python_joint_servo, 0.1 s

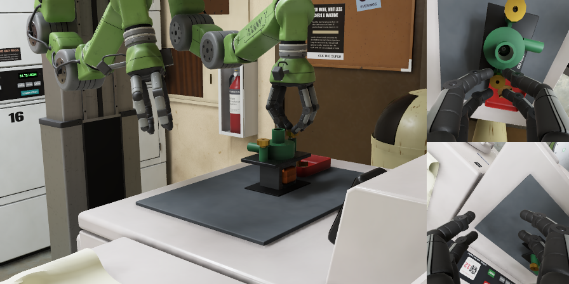R joints 11 -29 78 78 56 -143 -88, 485 -277 178, 30 -6 -95, -65 72 -25, 68, tips 18 -42 147, 18 42 147, -18 42 146, -18 -42 147. L joints -18 19 45 51 114 155 143, 570 41 134, 0 0 -100, -98 -19 0, 13, tips 19 14 147, 18 -15 146, -18 -15 147, -18 15 146. Torso joints 810. Base. Camera 1282 -985 378, -66 72 -22, 74 68 -2
right.servo_j([0.190, -0.498, 1.369, 1.365, 0.975, -2.494, -1.536])
right.gripper.move(0.068)
right.move_thumb(0.018, -0.042, 0.147)
right.move_index(0.018, 0.042, 0.147)
right.move_middle(-0.018, 0.042, 0.146)
right.move_ring(-0.018, -0.042, 0.147)
left.servo_j([-0.309, 0.330, 0.790, 0.898, 1.988, 2.707, 2.490])
left.gripper.move(0.013)
left.move_thumb(0.019, 0.014, 0.147)
left.move_index(0.018, -0.015, 0.146)
left.move_middle(-0.018, -0.015, 0.147)
left.move_ring(-0.018, 0.015, 0.146)
torso.move(0.810)
base.move(0.000, 0.000, 0.000)

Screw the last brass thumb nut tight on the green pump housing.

right.servo_j([0.190, -0.499, 1.380, 1.360, 0.981, -2.503, -1.530])
right.move_thumb(0.018, -0.043, 0.147)
right.move_ring(-0.018, -0.043, 0.147)
left.servo_j([-0.308, 0.336, 0.754, 0.922, 1.998, 2.695, 2.805])
left.gripper.move(0.014)
left.move_thumb(0.019, 0.015, 0.147)
torso.move(0.807)
